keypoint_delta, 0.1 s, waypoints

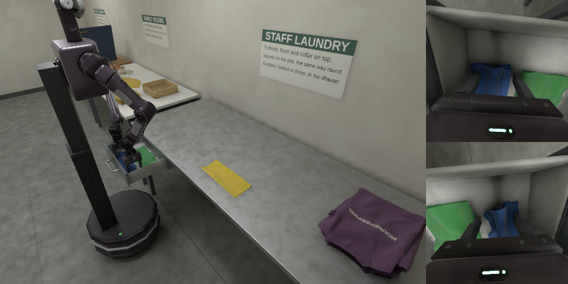R -557 1006 1266, 0 100 0, -79 0 -61, 72. L -701 1005 1447, -1 100 0, 79 0 61, 73. Base. Camera 1693, -2 54 84, 100 4 0

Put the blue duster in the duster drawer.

R500499500499500500499500500 L500500501501501499501501499 B500500500
